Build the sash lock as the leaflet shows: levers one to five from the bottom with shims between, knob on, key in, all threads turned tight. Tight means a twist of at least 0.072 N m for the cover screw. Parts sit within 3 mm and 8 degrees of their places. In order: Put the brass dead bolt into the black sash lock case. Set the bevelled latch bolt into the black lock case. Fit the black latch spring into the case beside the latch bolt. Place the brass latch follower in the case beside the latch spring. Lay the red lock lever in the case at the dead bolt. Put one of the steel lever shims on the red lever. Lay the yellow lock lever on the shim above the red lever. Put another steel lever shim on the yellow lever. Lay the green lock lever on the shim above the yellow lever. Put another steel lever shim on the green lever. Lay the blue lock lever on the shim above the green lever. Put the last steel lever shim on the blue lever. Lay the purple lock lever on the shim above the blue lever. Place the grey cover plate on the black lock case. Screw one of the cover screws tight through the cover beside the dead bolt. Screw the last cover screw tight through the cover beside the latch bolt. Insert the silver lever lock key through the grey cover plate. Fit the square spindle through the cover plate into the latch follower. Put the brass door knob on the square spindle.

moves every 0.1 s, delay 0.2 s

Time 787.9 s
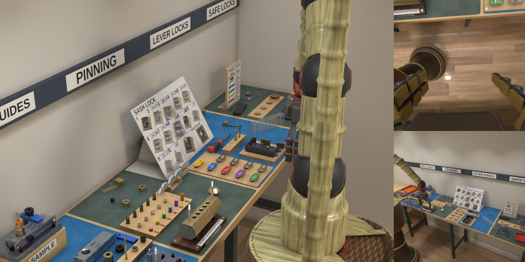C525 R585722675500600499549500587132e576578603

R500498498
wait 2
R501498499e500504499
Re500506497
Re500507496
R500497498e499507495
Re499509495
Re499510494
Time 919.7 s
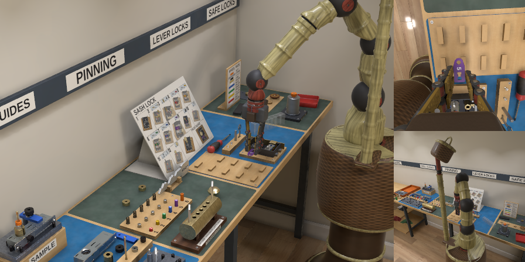C525 R559760769499600499412500548025e639620787

R532493542
R526499534
R516506522
R508512511
R504516504
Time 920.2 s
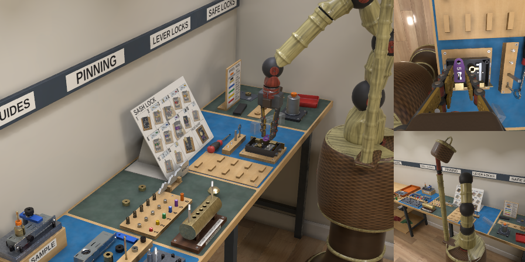C525 R575758790500600500412500547025e651617792

R503516502
R503510502
hold
R501498501
hold
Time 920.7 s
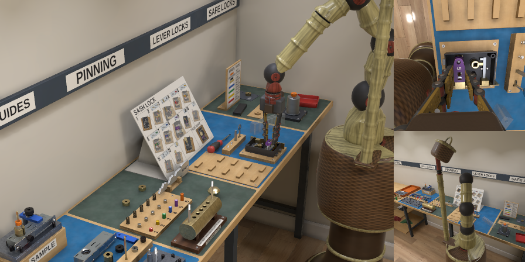C525 R576765792500600501412500547025e647618792

hold
hold
R501502500
R501505500
R501506500499501500500
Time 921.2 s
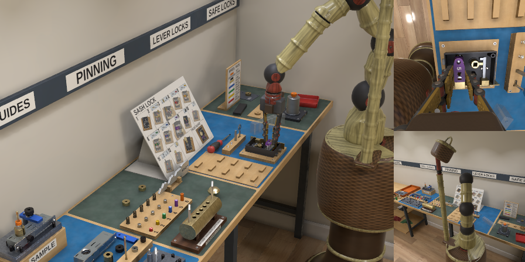C525 R576766792500600501412500547025e647619792

R500504500
R501506501
R501509500
R501509500501500500500
hold
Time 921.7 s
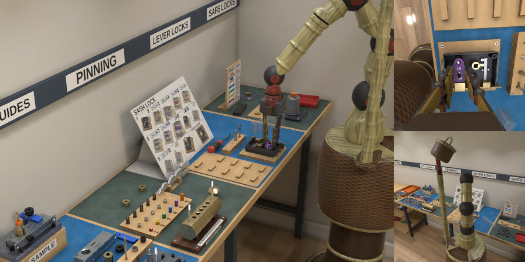C525 R576769792501600500412501548025e644620792

hold
R501499500499500501510
R501499500500500501504
hold
hold
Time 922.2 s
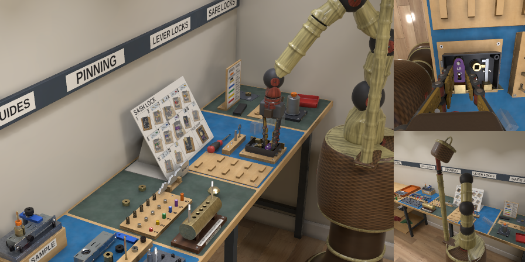C525 R576770792500600500412500547025e643620792

hold
hold
R502498500
R502491501
R502484501
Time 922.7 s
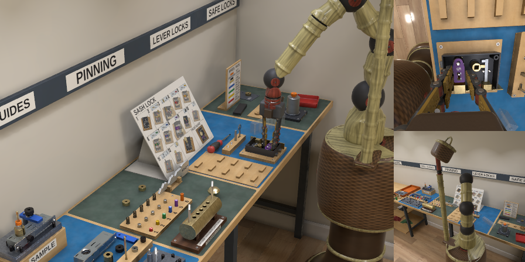C525 R576770792500600501412500547029e644620792

R501482501
R501485502
R499487511
R498487524
R498486540499502500500
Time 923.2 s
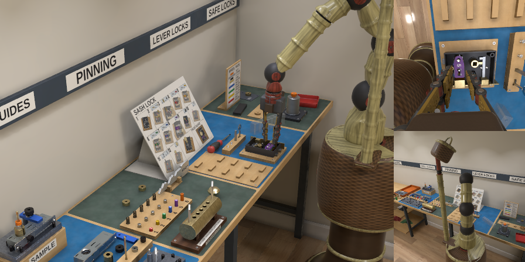C525 R576763793500600501412499547030e649618793

R497485552500505500500
R498485561500508500500
R498487565501512500503
R500490566501516500500
R501494566501520499505
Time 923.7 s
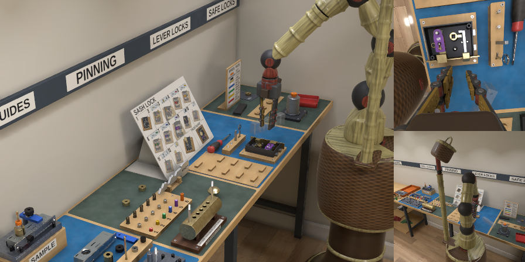C525 R574756823500600499419500559030e650617799

R502497567501524499500
R502499568502527500505
R503501567502528500500
R504502567502529500500
R504503567501530499500
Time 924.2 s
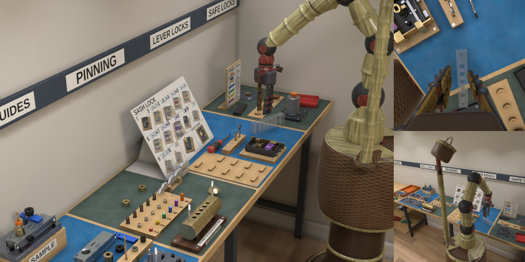C525 R575755857500600499452501588035e643619810

R504503567501530500504
R504502567501530500500
R504502566502530500500
R503502566501530499500
R503502566501530499504
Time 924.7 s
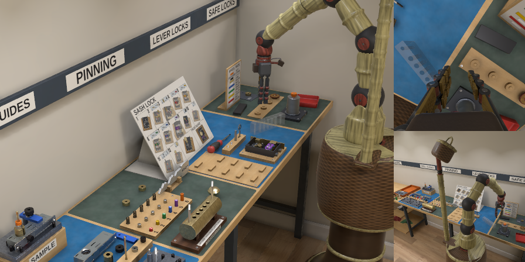C525 R576757891500600499502501600039e636625828

R503502567501530500500
R503503566502530500500
R503502566502530500500
R501503565501530500500
R496504565501531500500
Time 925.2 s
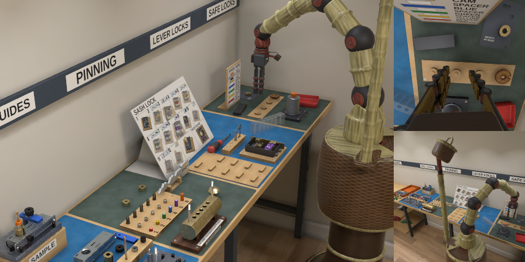C525 R578759925500600499552501585043e631636848

R490507562501532500503
R482510553501530500500
R477512542502527500500
R480513526502519500500
R488512513502511500500
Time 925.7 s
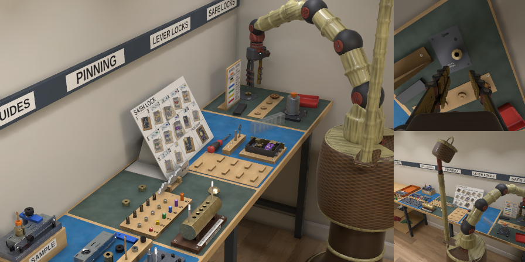C525 R572764951500600498586501552043e624655868

R495507503
R498501500
hold
hold
hold
